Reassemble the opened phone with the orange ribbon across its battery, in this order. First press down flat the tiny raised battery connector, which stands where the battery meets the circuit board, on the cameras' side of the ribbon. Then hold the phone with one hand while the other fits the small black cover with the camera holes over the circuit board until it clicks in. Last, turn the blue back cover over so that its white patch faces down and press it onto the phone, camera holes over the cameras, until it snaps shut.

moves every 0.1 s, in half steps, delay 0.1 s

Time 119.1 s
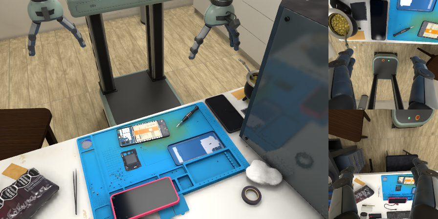C545 R419609428500600500593500537126t500425646i512574647m488574647e421553452 L539613426500600500407500463126t500575645i512426647m488426647e534555451

R500498500 L500498500
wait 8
R503500499500504500500t500501500i500499500m500499500 L500500500499504502500t500499500i500501500m500501500
R516510487497528501500t500512500i500488500m500488500 L493502495495526511500t500488500i500512500m500512500
R531522472497556501500 L487504490491550522500i500512500m500512500
R544532462496578500500t500510499i500490499m500490499 L480504485486568529500t500490500i500511500m500511500
R548534457496586500500t500507499i500490499m500490499 L477504482483576532500t500493500i500511500m500511500
R548536457494590500500t500506500i500489500m500489500 L475506481476578531500t500494500i500511500m500511500
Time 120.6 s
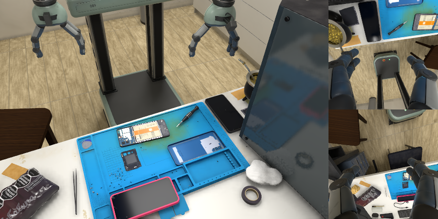C545 R423612424499600499599501513107t500437646i512561647m488561647e424556449 L537614425490600497402490484108t500563646i512438647m488438647e537556451

R549534455494590498500t500506500i500488500m500488500 L475506481472578532500t500494500i500511500m500511500
R549536455493590497500t500506500i500488498m500488498 L475506481467576532500t500494500i500511500m500511500
R548536457493590497500t500507500i500488494m500488494 L475506481464574530500t500493500i500511500m500511500
R548536457493590497500t500508500i500487488m500487488 L475506481460572529500t500492500i500511500m500511500
R548534457493590495500t500509499i500488486m500488486 L475508481456570529500t500491500i500512500m500512500
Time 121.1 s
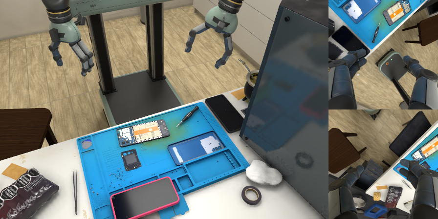C545 R433620415498600496587499451079t500447646i512543644m488543644e433562442 L531615421465593491413472541082t500554646i512455647m488455647e545560450

R548534457492590492500t500509495i500496493m500496493 L475508481450566527500t500491500i500512500m500512500
R549536455492590492500t500509491i500497495m500497495 L473508480446564527500t500491500i500512500m500512500
R551536456492590492500t500510488 L472508480442560526500t500492500i500512500m500512500
R550536458492590492500t500511490i500499499m500499499 L472508480438556524500t500489499i500506499m500506499
R548536457493588491500t500513497i500492497m500492497 L472508480433552520500t500488499i500506499m500506499
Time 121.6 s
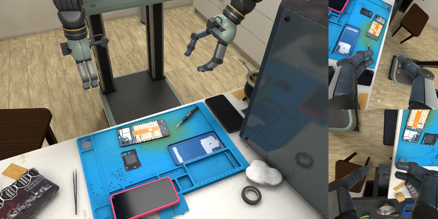C545 R443628405498600492540493409052t500462637i512531631m488531631e441568435 L525617416442579483449481584051t500540646i512472647m488472647e552569451

R548536457493588491500t500499500i500500499m500500499 L471508482430548519500t500488500i500503500m500503500
R548536457493588491500t500499497i500501500m500501500 L471510482426544517500t500497500i500503500m500503500
R549534455492590488500t500497497 L472510480424540516500t500487496i500512497m500512497
R548536457492590488500 L470510479421534513500t500495499i500503499m500503499
R549534455493590486500t500500499 L468510478417528511500t500483495i500511497m500511497
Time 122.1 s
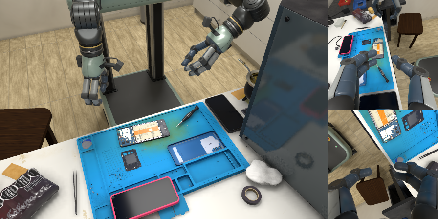C545 R453636396498599489478488403045t500468630i512530630m488530630e450575428 L518618412424558472482523596029t500526645i512480646m488480646e556581453

R548536457493588486500 L465510479415522508500t500501502i500494502m500494502
R546536456493588486500 L467510480413516506500t500504502
R548536457493588484500 L465510479413508501500
R548536457493588484500 L465510479413502497500
R541540463495578485500 L463510478412496492500i500499500m500499500
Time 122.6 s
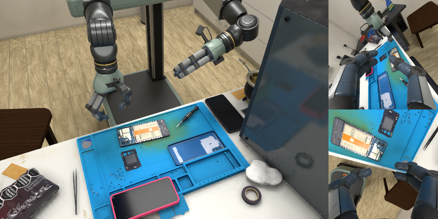C545 R463644387499599485424489436045t500468629i512530630m488530630e458581421 L511620407416532457493573568026t500522645i512479647m488479647e554596456

R534546469496562490500 L463512478413490490500
R521556481497540492500 L463512478415484487500
R510560491 L465512481420480484500
R503546497 L476508486444484488500
L485504494469490492500
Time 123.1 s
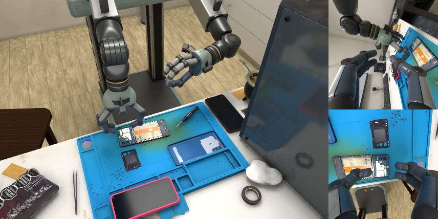C545 R469654381499598482404494473045t500468629i512530630m488530630e463590415 L504622402420506440497599513028t500523645i512478647m488478647e545611461

hold
hold
L500498500
hold
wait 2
R499496502 L499496502
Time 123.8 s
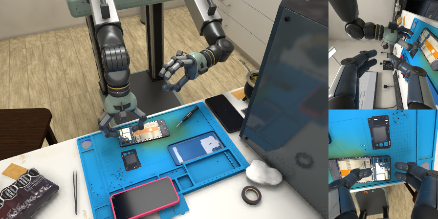C545 R469657381500598482404495473045t500468629i512530630m488530630e463593415 L502623401423500436500600500028t500523645i512478647m488478647e542614462

hold
hold
L500496500
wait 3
R501500498
R499504497
R500508496
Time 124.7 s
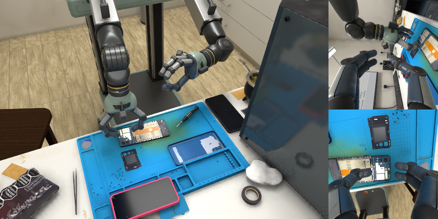C545 R469657381500598482404495473045t500468629i512530630m488530630e463593416 L502622401423500436500600500028t500523645i512478647m488478647e542614462

R498510495
R500510494498502499500
R500510494
R500510496
R499508497
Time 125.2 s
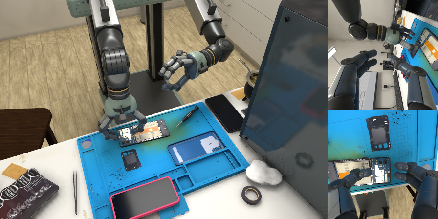C545 R469659380500598482404495474045t500468629i512530630m488530630e463595415 L502622401423500436500600500028t500523645i512478647m488478647e542614462

R499508497
R500508500
R500508500
R500508500
R500510500
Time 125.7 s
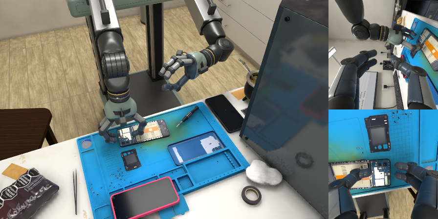C545 R469662379500598481404495474045t500468629i512530630m488530630e463597414 L502622401423500436500600500028t500523645i512478647m488478647e542614462

R500510500
R501508503
hold
hold
R500498500
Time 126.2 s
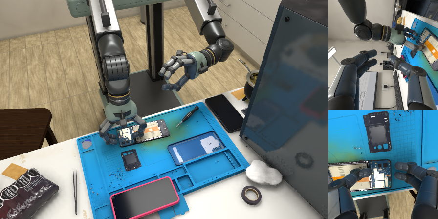C545 R469664379500598481404495474045t500468629i512530630m488530630e463599414 L502622401423500436500600500028t500523645i512478647m488478647e542614462

hold
hold
R501484498
R504472491496498500500
R510468471489496500500
R515474452479492498500
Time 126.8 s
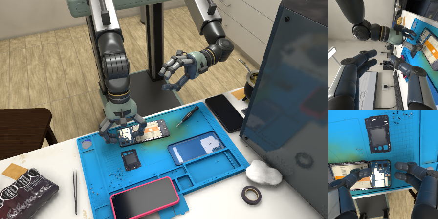C545 R469661378500598480404495474045t500468629i512530630m488530630e463597414 L502622401423500436500600500028t500523645i512478647m488478647e542614462

R522482431471488497500
R526492422467488495500
R522504431471488497500
R517516449477492497500
R510514471
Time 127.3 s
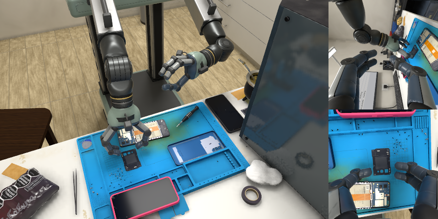C545 R474659364504593463406491468045t500468629i512530630m488530630e465597411 L502622401423500436500600500028t500523645i512478647m488478647e542614462

hold
R502502496
hold
hold
hold
R499500502
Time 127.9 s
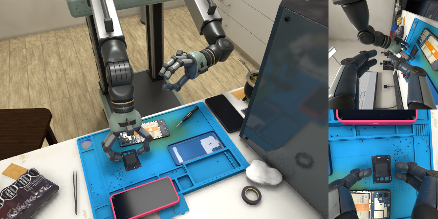C545 R475661361505591459406490467045t500468629i512530630m488530630e465600410 L502622401423500436500600500028t500523645i512478647m488478647e542614462

R498504504
R500506506498498499500
R500508506
R500508506
R500508504
R498508504
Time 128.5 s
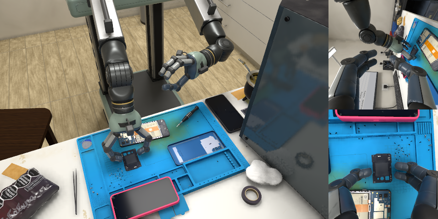C545 R475663362506591458406490466045t500468629i512530630m488530630e465602411 L502622401423500436500600500028t500523645i512478647m488478647e542614462

R499508502
R499508502
R500506500
R500506500
R500506500
